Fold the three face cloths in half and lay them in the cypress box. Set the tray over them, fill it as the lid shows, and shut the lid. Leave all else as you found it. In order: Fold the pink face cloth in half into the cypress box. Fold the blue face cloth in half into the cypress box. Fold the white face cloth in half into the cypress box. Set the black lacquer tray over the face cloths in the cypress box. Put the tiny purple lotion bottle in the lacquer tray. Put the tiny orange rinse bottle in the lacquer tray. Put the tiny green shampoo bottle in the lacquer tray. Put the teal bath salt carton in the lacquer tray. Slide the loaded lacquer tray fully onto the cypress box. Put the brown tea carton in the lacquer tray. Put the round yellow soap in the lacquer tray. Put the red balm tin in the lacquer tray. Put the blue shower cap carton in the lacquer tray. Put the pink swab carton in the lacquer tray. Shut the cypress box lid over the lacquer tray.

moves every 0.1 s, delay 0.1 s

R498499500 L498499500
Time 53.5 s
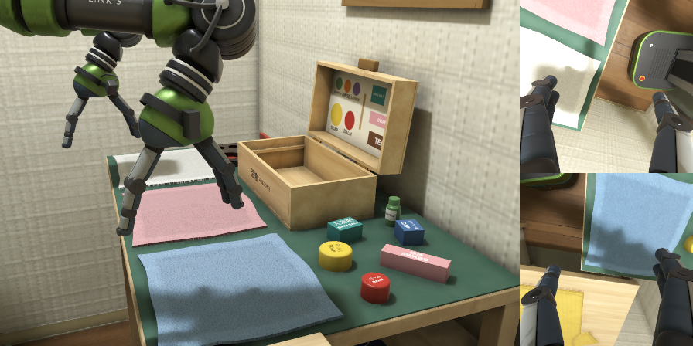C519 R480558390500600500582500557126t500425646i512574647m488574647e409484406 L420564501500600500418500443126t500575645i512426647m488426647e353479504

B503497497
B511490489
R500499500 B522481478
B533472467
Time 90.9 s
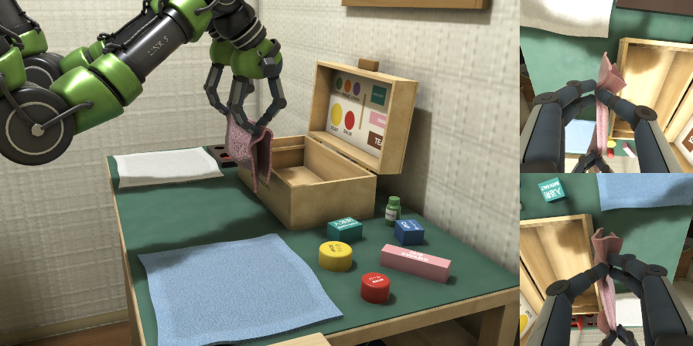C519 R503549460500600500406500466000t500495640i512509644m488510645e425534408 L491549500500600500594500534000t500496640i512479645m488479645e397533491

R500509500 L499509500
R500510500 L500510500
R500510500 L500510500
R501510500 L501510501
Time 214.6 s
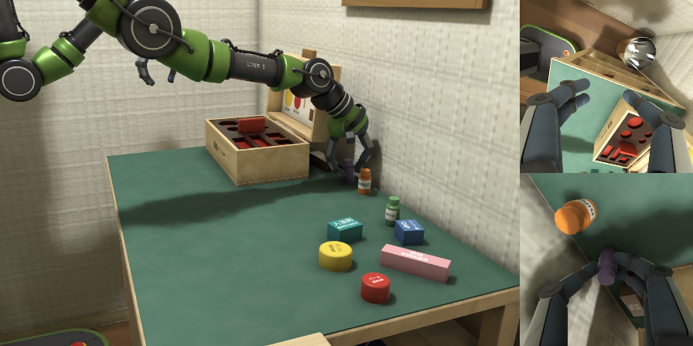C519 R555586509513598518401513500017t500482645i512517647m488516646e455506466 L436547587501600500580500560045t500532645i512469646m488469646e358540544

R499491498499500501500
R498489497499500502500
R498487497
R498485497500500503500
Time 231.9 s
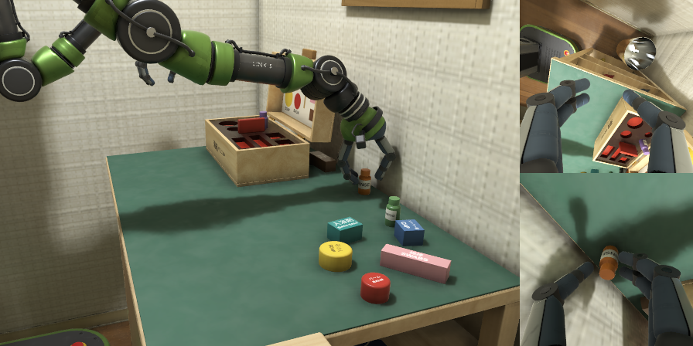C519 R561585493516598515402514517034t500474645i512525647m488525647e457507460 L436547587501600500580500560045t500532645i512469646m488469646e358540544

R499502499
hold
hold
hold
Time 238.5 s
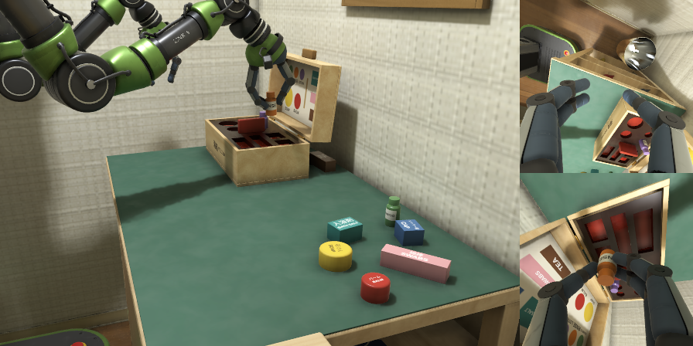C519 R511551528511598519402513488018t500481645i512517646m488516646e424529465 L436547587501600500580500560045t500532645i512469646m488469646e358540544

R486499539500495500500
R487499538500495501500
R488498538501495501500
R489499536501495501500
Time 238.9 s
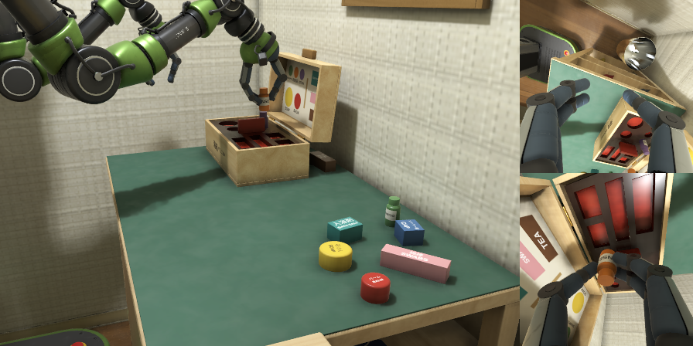C519 R507551541509598519402513483018t500481645i512517646m488516646e425527470 L436547587501600500580500560045t500532645i512469646m488469646e358540544

R490499535501495500500
R490499533500495500500
R492500532500496500500
R493501531500496501500t500506498i500493497
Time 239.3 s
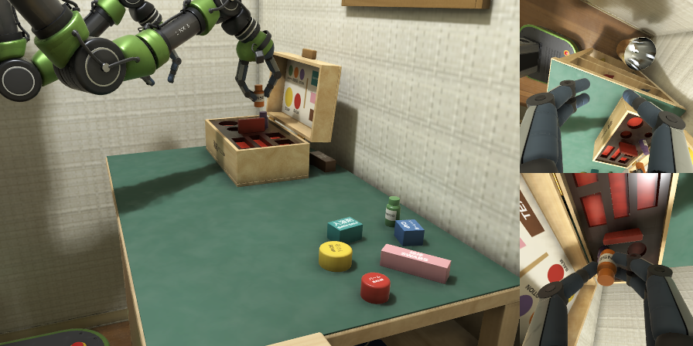C519 R504550552508598520403512478018t500481645i512517646m488516646e426524476 L436547587501600500580500560045t500532645i512469646m488469646e358540544

R495505530
R497509530500497502500
R499513527500497502500
R501515522
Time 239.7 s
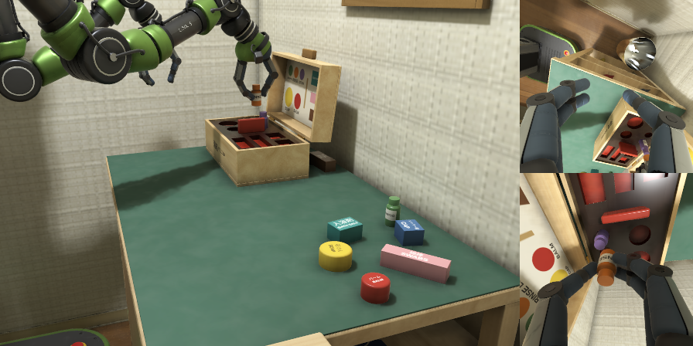C519 R503552561506598519404511475018t500481645i512516646m488516646e427520481 L436547587501600500580500560045t500532645i512469646m488469646e358540544

R502516516501498502500
R502517510
R501517505
R501518502
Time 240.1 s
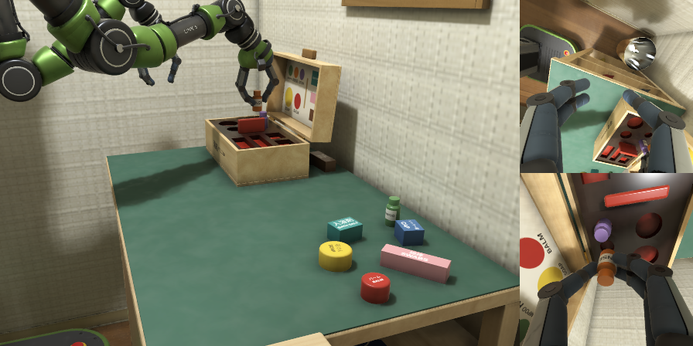C519 R503558567503598520404509473018t500481645i512516646m488516646e429516485 L436547587501600500580500560045t500532645i512469646m488469646e358540544

R500518501
R500516500
R500512499
hold
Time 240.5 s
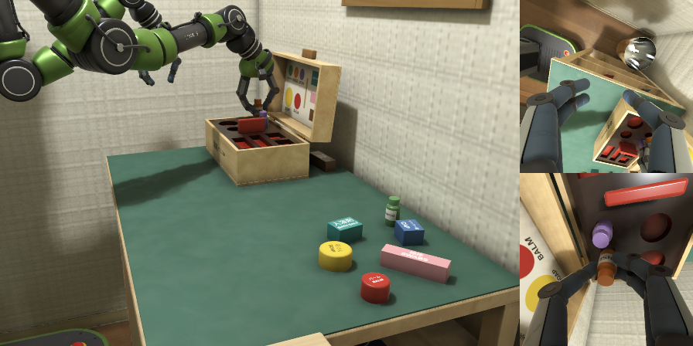C519 R504563568503598520404509473018t500481645i512516646m488516646e429516485 L436547587501600500580500560045t500532645i512469646m488469646e358540544

hold
hold
R499499499
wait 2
R500500499500500499500
hold
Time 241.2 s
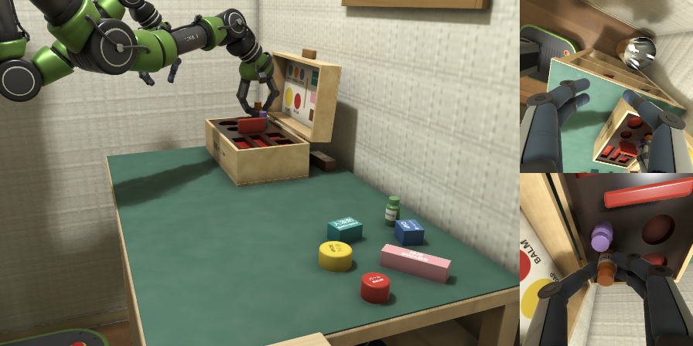C519 R504565567503598520404509473018t500481645i512516646m488516646e429516485 L436547587501600500580500560045t500532645i512469646m488469646e358540544

R500501499
R500502499501500499500
R500502499
R500503499
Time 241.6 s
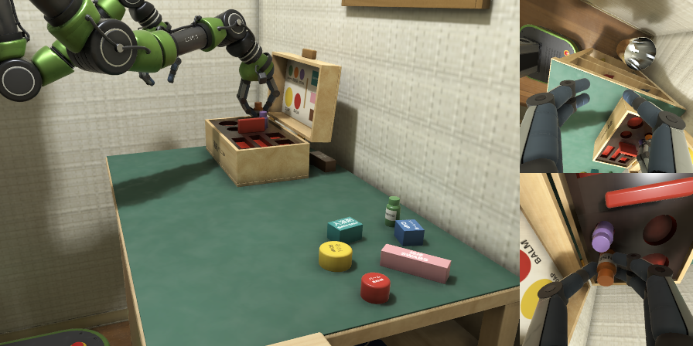C519 R504565568504598520404510473018t500481645i512516646m488516646e429516485 L436547587501600500580500560045t500532645i512469646m488469646e358540544

R500503499
R499504499
R499505499
R499505499
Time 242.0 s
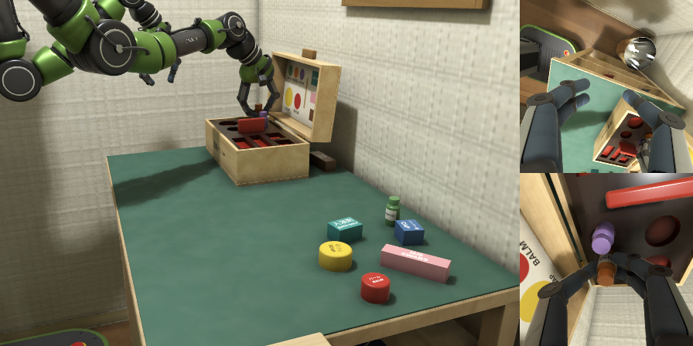C519 R504566568505598521404510473018t500481645i512516646m488516646e429516485 L436547587501600500580500560045t500532645i512469646m488469646e358540544

R499505499
hold
R499502499
hold
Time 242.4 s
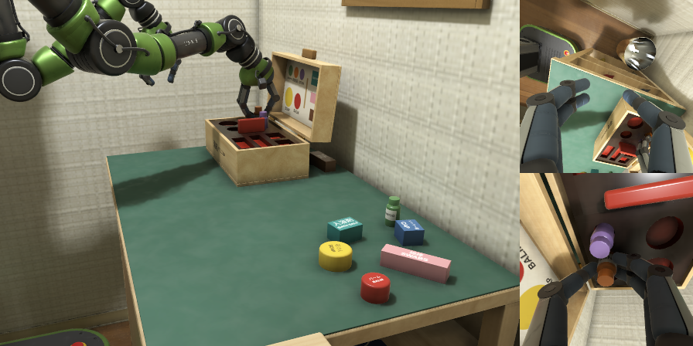C519 R504568568505598521404510473018t500481645i512516646m488516646e429517485 L436547587501600500580500560045t500532645i512469646m488469646e358540544

hold
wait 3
R500499498
hold
hold
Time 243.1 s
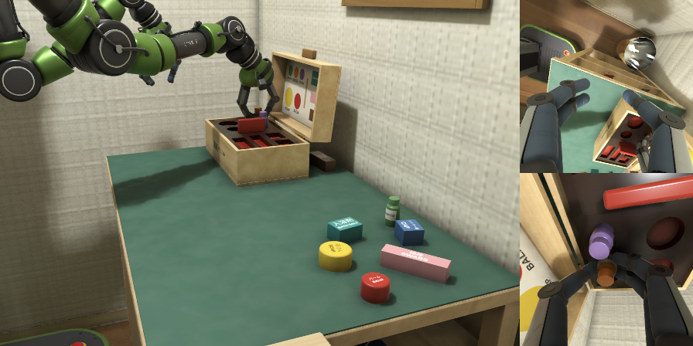C519 R504569568505598521404510473018t500481645i512516646m488516646e429517485 L436547587501600500580500560045t500532645i512469646m488469646e358540544

Rt500503499i500497499m500497499
Rt500499500i500499500m500499500
Rt500499500i500501500m500502500
Rt500498500i500503500m500503500
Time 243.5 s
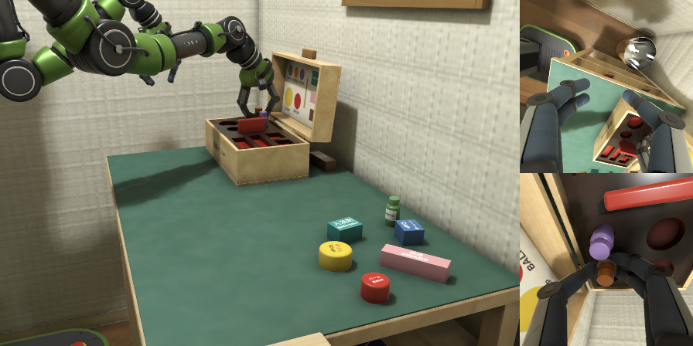C519 R504569568505598521404510473019t500480645i512517646m488516646e429517485 L436547587501600500580500560045t500532645i512469646m488469646e358540544

R500499499t500497500i500504500m500504500
Rt500495500i500507500m500507500
hold
hold
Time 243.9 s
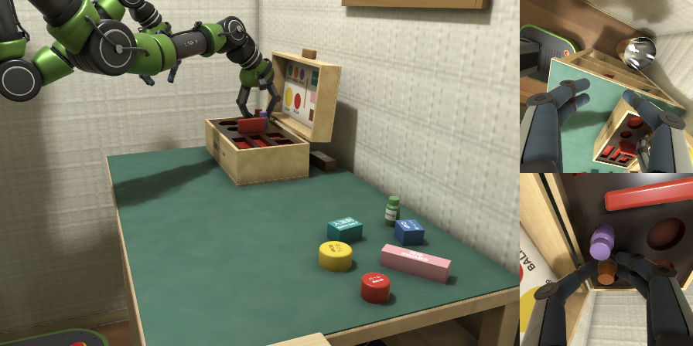C519 R504569568505598521404510473029t500476645i512522646m488522646e429517485 L436547587501600500580500560045t500532645i512469646m488469646e358540544

hold
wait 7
R499493498
R499486498
R498479498
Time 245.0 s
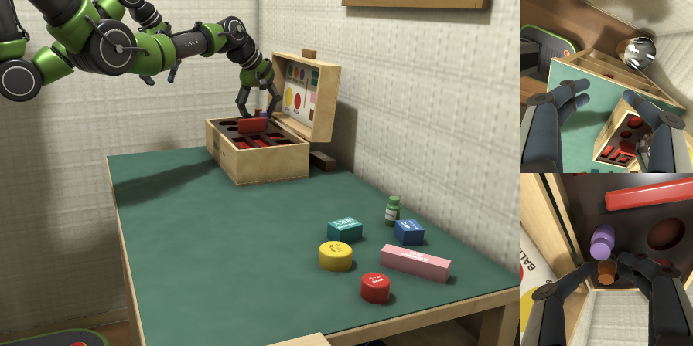C519 R504568568505598521404510473033t500474645i512525646m488525646e429517485 L436547587501600500580500560045t500532645i512469646m488469646e358540544

R498475497500501500500
R496471493500502499500
R495469488499503499500
R495473483499503498500
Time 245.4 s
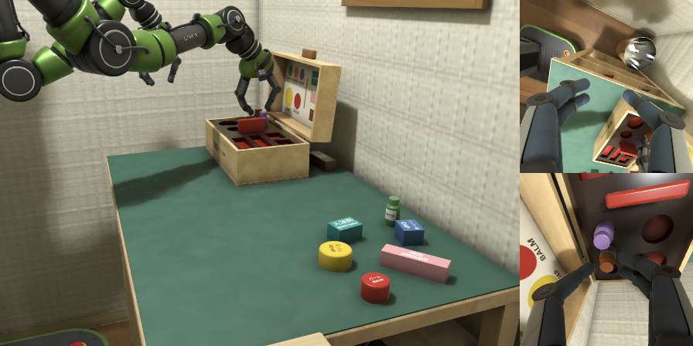C519 R504562567505598521404511474033t500474645i512525646m488525646e429517484 L436547587501600500580500560045t500532645i512469646m488469646e358540544

R497479478499504498500
R499486473500505499500
R502491468500505499500
R505493463500506499500
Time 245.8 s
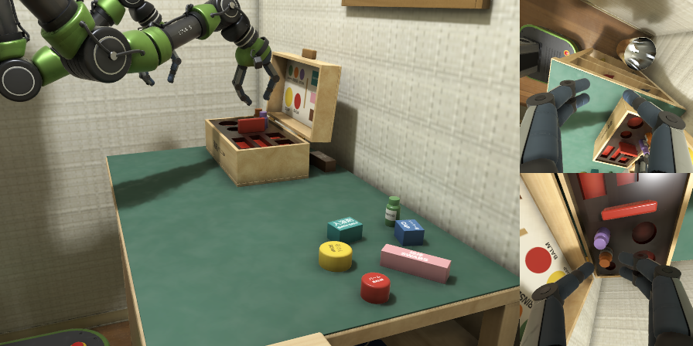C519 R503555561508598520403512477033t500474645i512525646m488525646e427520482 L436547587501600500580500560045t500532645i512469646m488469646e358540544

R507495458500506500500
R510495453500506500500
R511496449500506500500
R513497445500507499500
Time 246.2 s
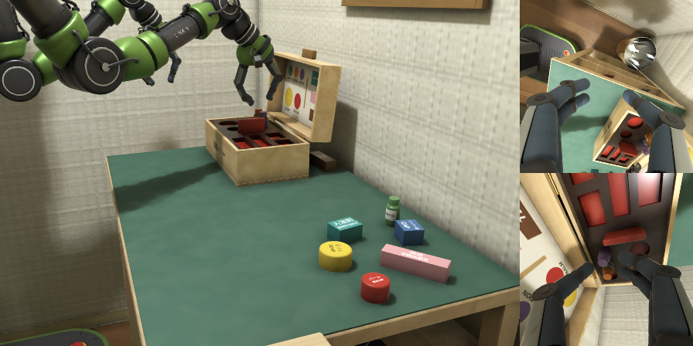C519 R505553550509598520402513484033t500474645i512525646m488525646e425524475 L436547587501600500580500560045t500532645i512469646m488469646e358540544

R515497442500507499500
R516498442500507499500
R517499442499507499500
R518499444500507500500
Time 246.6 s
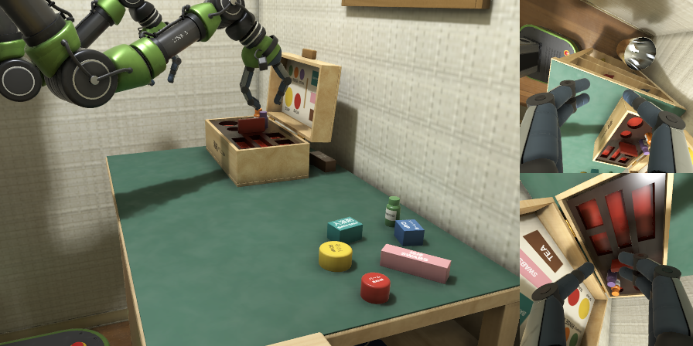C519 R510552533512597519401514491033t500474645i512525646m488525646e424528467 L436547587501600500580500560045t500532645i512469646m488469646e358540544

R519500445499508500500
R521501446500508500500
R523502447500509500500
R525503448500508500500
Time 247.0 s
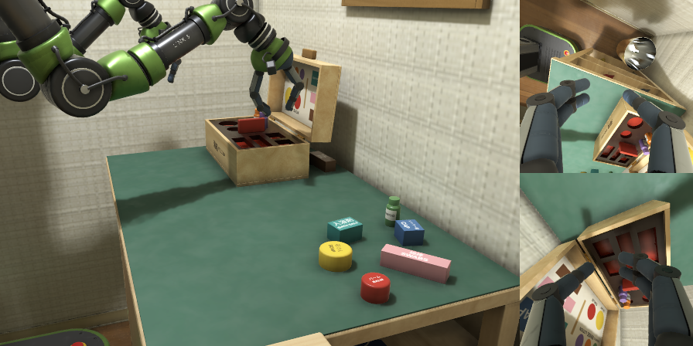C519 R516552516513598518401514498033t500474645i512525646m488525646e423530460 L436547587501600500580500560045t500532645i512469646m488469646e358540544

R526503448499509500500
R527505449499508500500
R528505450500509500500
R529506451500508499500
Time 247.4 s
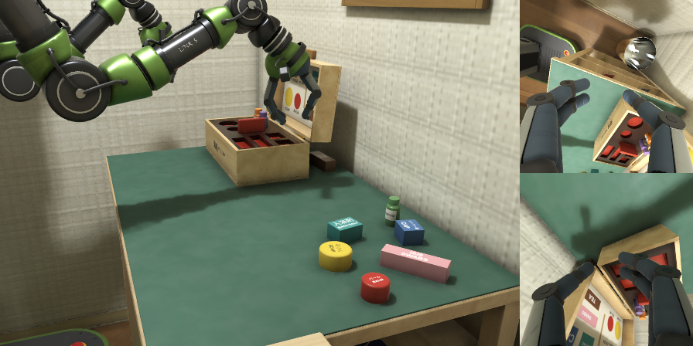C519 R524553500514598516401513507033t500474645i512525646m488525646e426531455 L436547587501600500580500560045t500532645i512469646m488469646e358540544

R530506453500508499500
R529507455500508499500
R529507457500508500500
R528508459500508500500
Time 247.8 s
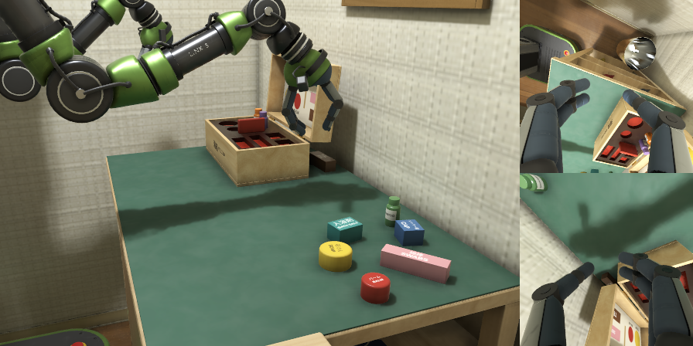C519 R533556485516598515402514516033t500474645i512525646m488525646e429530451 L436547587501600500580500560045t500532645i512469646m488469646e358540544

R528509461499507500500
R528511464499506499500
R528513466500505499500
R528515469500505499500
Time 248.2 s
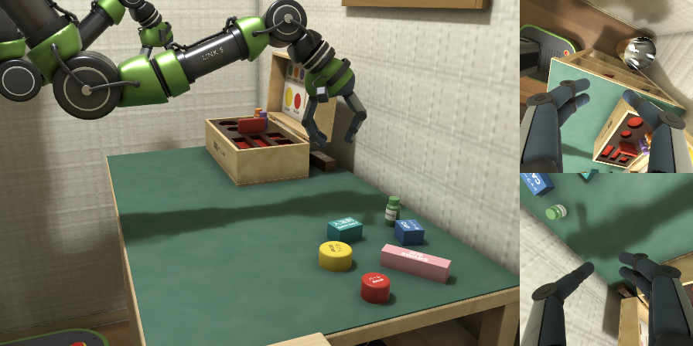C519 R542559473517598514404513523033t500474645i512525646m488525646e434528449 L436547587501600500580500560045t500532645i512469646m488469646e358540544

R528516471500504500500
R527517474500504500500
R527517476500504500500
R526517478500504499500
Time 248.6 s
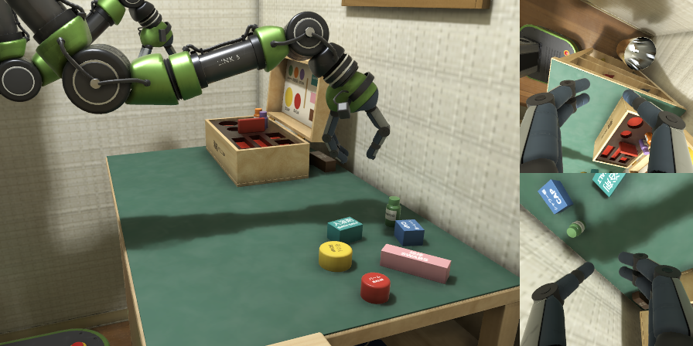C519 R552564463517598513405513528033t500474645i512525646m488525646e442524446 L436547587501600500580500560045t500532645i512469646m488469646e358540544

R524516479500504499500
R523515482
R521515484500503500500
R519513486500503500500
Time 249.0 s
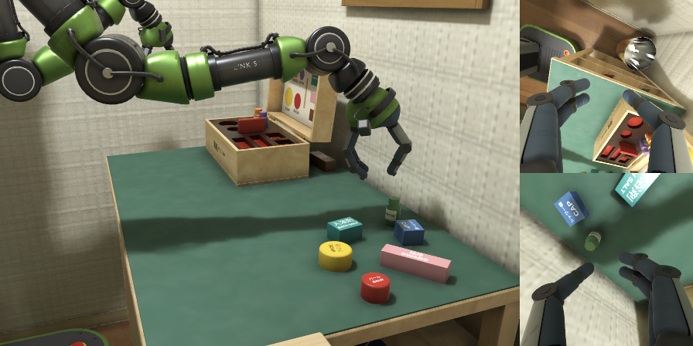C519 R559569458518598512406513531033t500474645i512525646m488525646e446520445 L436547587501600500580500560045t500532645i512469646m488469646e358540544

R516511488
R510507492
R505503495499501499500
hold
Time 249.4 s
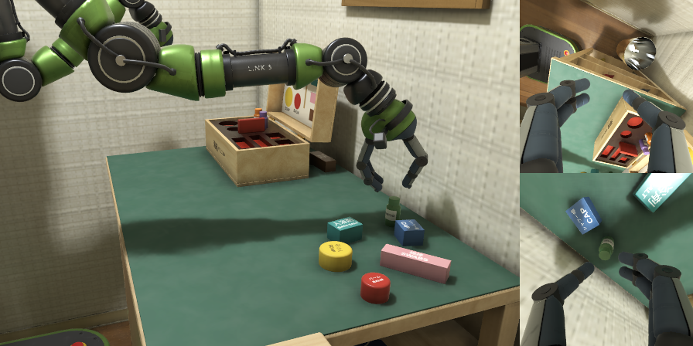C519 R565573454518598512407513534033t500474645i512525646m488525646e452516444 L436547587501600500580500560045t500532645i512469646m488469646e358540544

hold
R499499500
hold
L499500500
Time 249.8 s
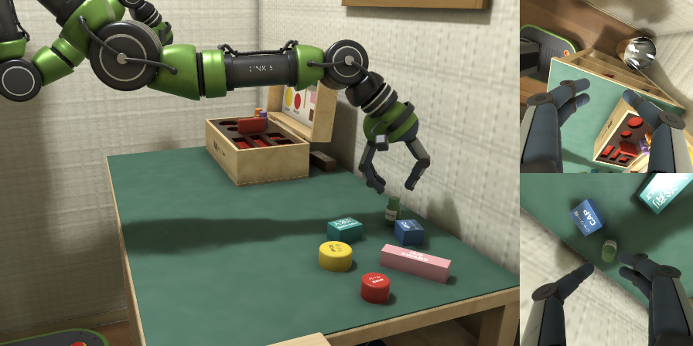C519 R565574453519598511407514534033t500474645i512525646m488525646e452516444 L436547587501600500580500560045t500532645i512469646m488469646e358540544

R500501500
R500503500
R500506500
R501508501
R501510501
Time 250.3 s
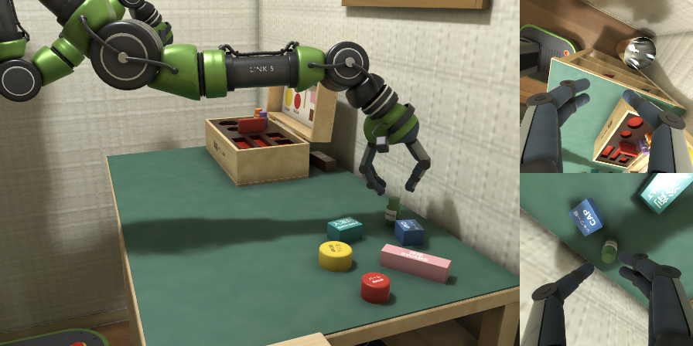C519 R565575453519598511407514534033t500474645i512525646m488525646e453515444 L436547587501600500580500560045t500532645i512469646m488469646e358540544

R501512501
R500513501
R499514500
R499513500
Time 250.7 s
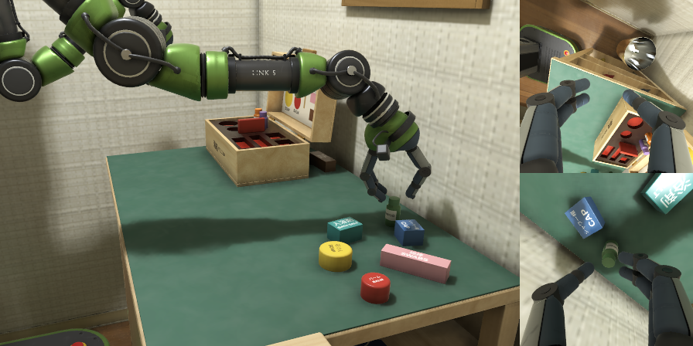C519 R566578453519598511407514534033t500474645i512525646m488525646e454514444 L436547587501600500580500560045t500532645i512469646m488469646e358540544

R499513500
R499512500
R499511500
R499510500
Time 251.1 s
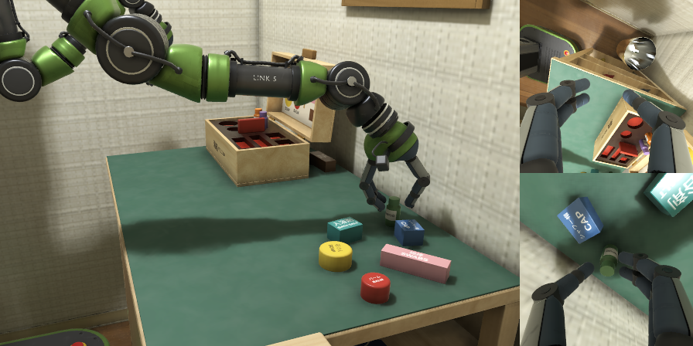C519 R566583453519598511407514534033t500474645i512525646m488525646e455513444 L436547587501600500580500560045t500532645i512469646m488469646e358540544

R499508500
hold
hold
hold
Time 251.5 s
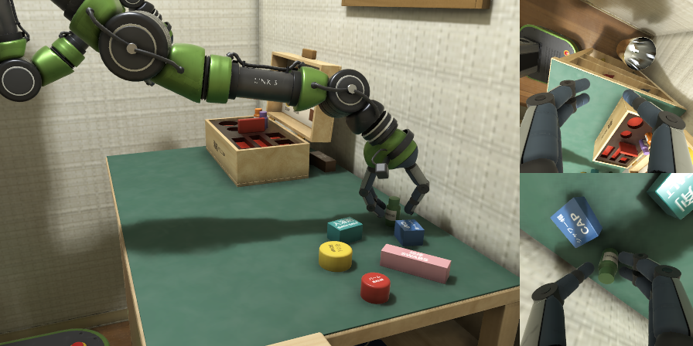C519 R566586453519598511407514534033t500474645i512525646m488525646e456512444 L436547587501600500580500560045t500532645i512469646m488469646e358540544

hold
hold
hold
hold
R498499501
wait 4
